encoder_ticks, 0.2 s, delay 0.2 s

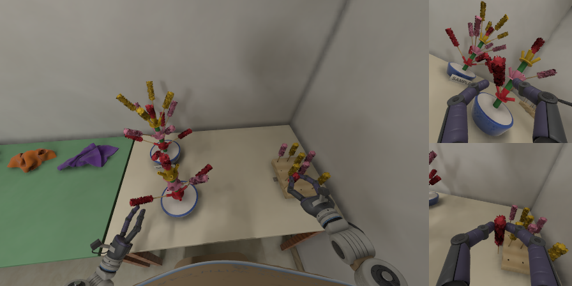R joints -37 13 7 116 -5 -4 97, 358 -338 227, 96 6 -27, 10 -99 12, 14, tips 0 -17 145, 0 14 145. L joints -8 17 -12 44 -32 74 114, 322 245 154, 85 -45 26, -51 -62 60, 41, tips 0 29 146, 0 -28 146. Torso joints 637. Base. Head -6 49. Camera 90 -8 764, 66 -7 -75, -10 -99 0
1627,2199,2125,3369,1993,1998,3150,14,0,-17,145,0,14,145,1956,2236,1913,2544,1679,2890,3349,41,0,29,146,0,-28,146,637,0,0,2048,1983,2601

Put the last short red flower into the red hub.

1596,2270,2071,3358,1951,2138,3069,1,0,-11,143,0,5,141,1953,2236,1916,2549,1678,2887,3348,41,0,30,146,0,-29,146,636,0,0,2048,1982,2602
